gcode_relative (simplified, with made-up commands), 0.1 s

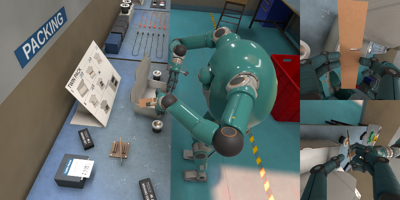R 355 87 178, 18 80 -57, -22 59 77, 26, tips 0 -22 145, 12 21 147, -12 21 147. L 412 149 137, 21 -69 -69, 19 -66 72, 40, tips 0 29 129, 12 -28 131, -12 -28 130. Base. Camera 418 916 901, 3 -71 -70, -99 -10 5

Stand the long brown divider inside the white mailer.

T1 G91 G1 X-0.6 Y6.6 Z-6.1 A0.3 B-0.3 C0.4 S26.2
T2 G91 G1 X0.0 Y0.0 Z0.0 A0.0 B0.0 C0.0 S25.2
